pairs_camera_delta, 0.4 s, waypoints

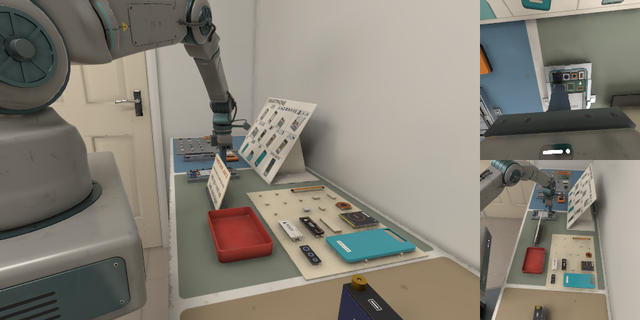R -62 19 935, -1 96 29, 26 28 -92, 0. Base. Camera 323, 1 -96 -29

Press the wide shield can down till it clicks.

position x=+0 y=+14 z=+5 | base forward=+0 left=+0 turn_left=+0.0
